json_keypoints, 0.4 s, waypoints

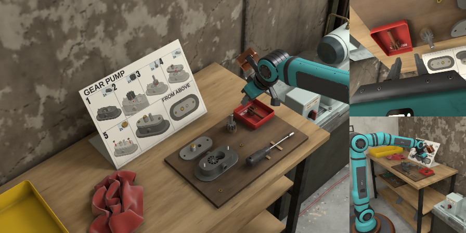R 700 -226 125, 41 -15 -90, 33 94 0, 35. Camera 241 895 1190, 42 -60 -69, -85 -52 -7
{"arm": {"points": [649.8, -208.2, 232.6, 690.3, -251.8, 124.8, 708.7, -199.7, 124.8]}}

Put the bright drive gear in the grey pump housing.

{"arm": {"points": [733.6, -163.1, 243.3, 724.7, -189.3, 123.3, 743.2, -137.2, 123.2]}}
